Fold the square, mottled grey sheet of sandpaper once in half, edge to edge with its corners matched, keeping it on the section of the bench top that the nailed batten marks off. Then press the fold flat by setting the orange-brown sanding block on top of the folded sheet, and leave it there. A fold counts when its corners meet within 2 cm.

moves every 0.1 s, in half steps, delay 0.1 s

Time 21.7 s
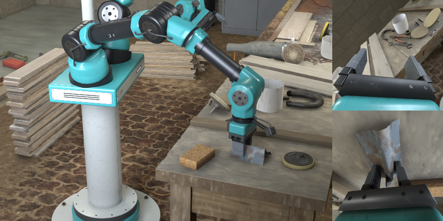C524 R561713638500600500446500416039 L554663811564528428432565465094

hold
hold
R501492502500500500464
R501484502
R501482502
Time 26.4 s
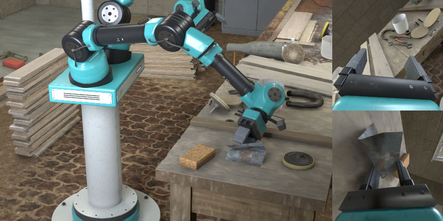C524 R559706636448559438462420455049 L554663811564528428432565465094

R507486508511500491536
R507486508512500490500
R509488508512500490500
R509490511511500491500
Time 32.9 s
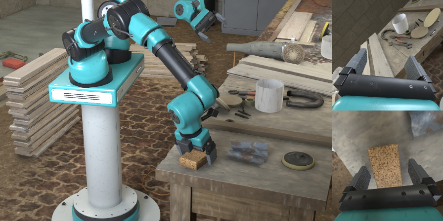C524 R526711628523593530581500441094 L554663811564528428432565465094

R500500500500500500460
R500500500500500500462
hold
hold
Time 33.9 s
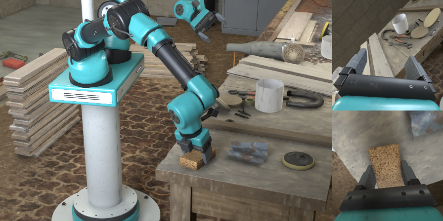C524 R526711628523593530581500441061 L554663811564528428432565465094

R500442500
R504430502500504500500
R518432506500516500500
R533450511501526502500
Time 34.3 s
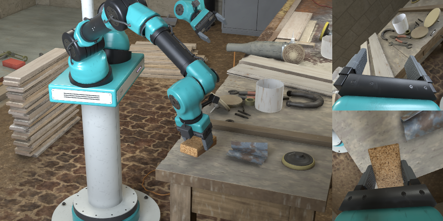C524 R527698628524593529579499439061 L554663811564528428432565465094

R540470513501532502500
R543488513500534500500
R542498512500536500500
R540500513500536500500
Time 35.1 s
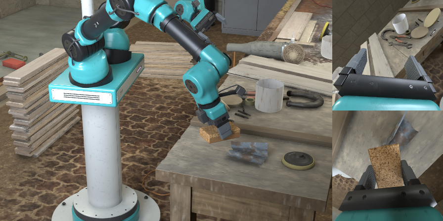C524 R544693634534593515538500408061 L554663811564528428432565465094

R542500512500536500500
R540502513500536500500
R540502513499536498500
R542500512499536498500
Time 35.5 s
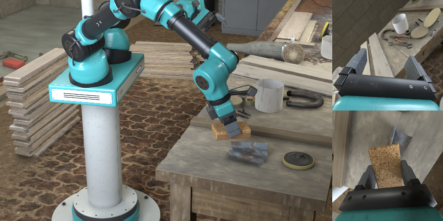C524 R553693637537593505512500401061 L554663811564528428432565465094

R540500513500536500500
R540500513500536500500
R539502511500536500500
R539502511500534500500
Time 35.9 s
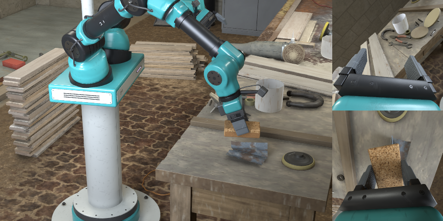C524 R562693640537593494485500401061 L554663811564528428432565465094

R536500511500532500500
R530500511500528500500
R522502507500522500500
R515500505502514499500
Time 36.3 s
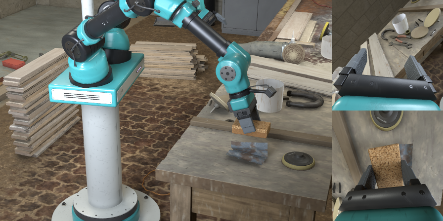C524 R570693642535593486463500407061 L554663811564528428432565465094

R507500502
R502500499500502500500
hold
hold
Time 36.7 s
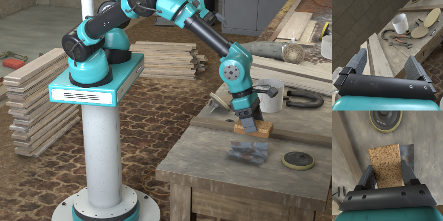C524 R571693643534593485459500409061 L554663811564528428432565465094

R496510498
R492522494
R488524486
R489520481
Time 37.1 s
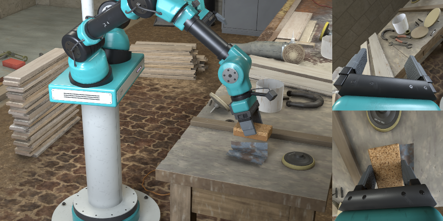C524 R570696642534593485459500409061 L554663811564528428432565465094

R489516478
R489516478
R489514478
R490516479
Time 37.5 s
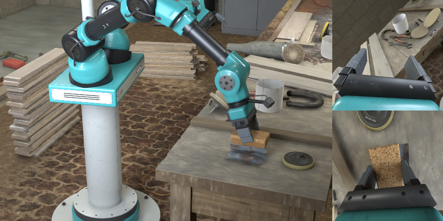C524 R567700637534593485459500409061 L554663811564528428432565465094

R491518481
R494516484
R496508493
R499502498
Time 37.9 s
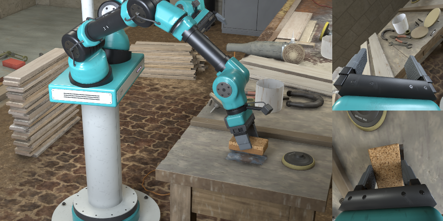C524 R566703633534593485459500409061 L554663811564528428432565465094

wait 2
R498508494
R496516490
R495520488
R495518491
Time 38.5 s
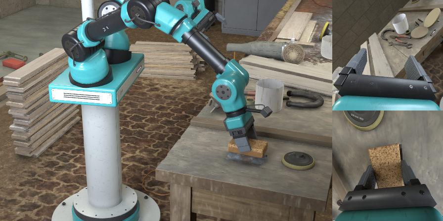C524 R565705632534593485459500409061 L554663811564528428432565465094

R495520491
R496518493
R499516496
R499512498
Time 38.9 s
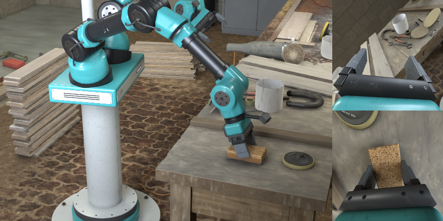C524 R565709630534593485459500409061 L554663811564528428432565465094

R500510500
hold
hold
R500504500500500500527
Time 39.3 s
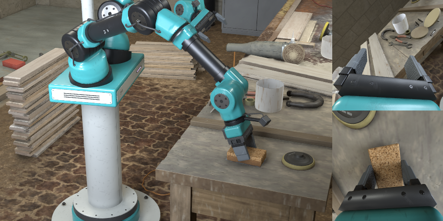C524 R565711630534593485459500409061 L554663811564528428432565465094

hold
hold
hold
hold
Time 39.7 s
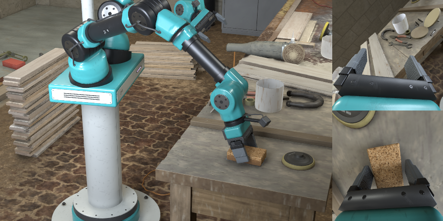C524 R564711630534593485459500409084 L554663811564528428432565465094

hold
R498496501
R497486503
R493472504
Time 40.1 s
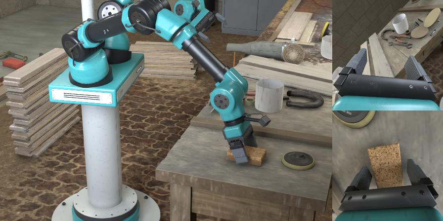C524 R564711630534593485459500409088 L554663811564528428432565465094

R487454506
R482438507
R475426511
R469420513
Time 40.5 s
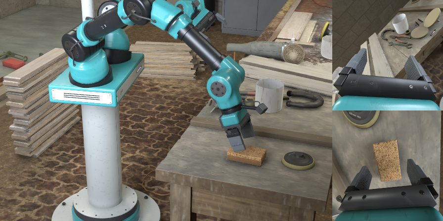C524 R561700631535593484459500409088 L554663811564528428432565465094

R468422515
R471434515
R478452511
R487468509
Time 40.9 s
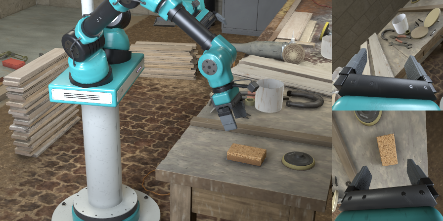C524 R554684634535593484459500409088 L554663811564528428432565465094

R494486505
hold
R499502498
hold
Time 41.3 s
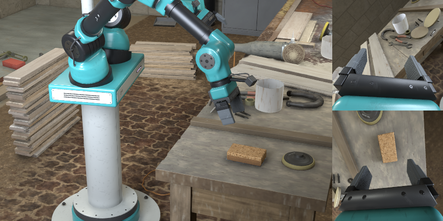C524 R553681635534593485459500409088 L554663811564528428432565465094

hold
hold
hold
hold
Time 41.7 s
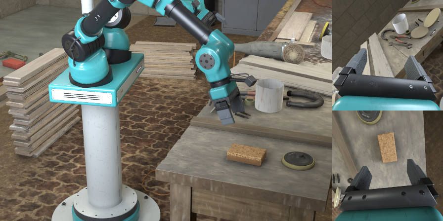C524 R553681635534593485459500409088 L554663811564528428432565465094

hold
hold
hold
hold
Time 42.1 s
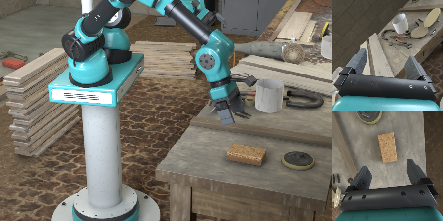C524 R553681635534593485459500409088 L554663811564528428432565465094

done
